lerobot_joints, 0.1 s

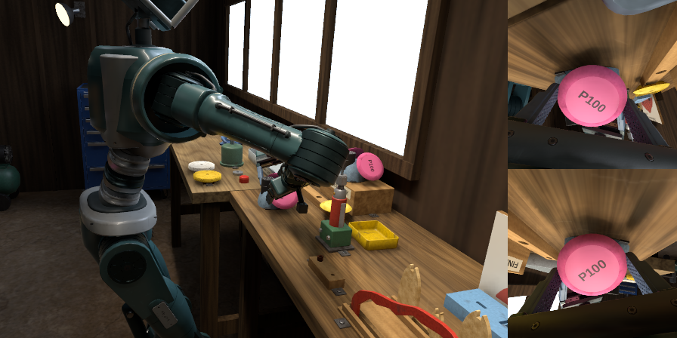R joints 69 58 -100 119 -103 21 -38, 404 -78 61, 26 74 -62, -94 6 -33, 89. L joints 62 37 -79 83 -59 63 -105, 447 42 61, -25 -75 -61, 77 -54 34, 89. Torso joints 435. Base. Camera -176 -1015 466, 43 85 -29, 90 -44 4
{"right_j1.pos": 68.9, "right_j2.pos": 58.0, "right_j3.pos": -99.9, "right_j4.pos": 118.8, "right_j5.pos": -103.5, "right_j6.pos": 20.6, "right_j7.pos": -37.7, "right_grip.pos": 81, "left_j1.pos": 62.2, "left_j2.pos": 36.7, "left_j3.pos": -79.4, "left_j4.pos": 83.4, "left_j5.pos": -59.5, "left_j6.pos": 62.7, "left_j7.pos": -105.1, "left_grip.pos": 81, "t1.pos": 435.3, "forward.pos": 0.0, "left.pos": 0.0, "turn_left.pos": 0.0}

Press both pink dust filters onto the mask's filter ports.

{"right_j1.pos": 67.8, "right_j2.pos": 55.5, "right_j3.pos": -99.7, "right_j4.pos": 116.8, "right_j5.pos": -105.4, "right_j6.pos": 20.3, "right_j7.pos": -36.0, "right_grip.pos": 72, "left_j1.pos": 61.4, "left_j2.pos": 35.1, "left_j3.pos": -79.8, "left_j4.pos": 82.4, "left_j5.pos": -60.0, "left_j6.pos": 61.9, "left_j7.pos": -105.2, "left_grip.pos": 72, "t1.pos": 435.0, "forward.pos": 0.0, "left.pos": 0.0, "turn_left.pos": 0.0}
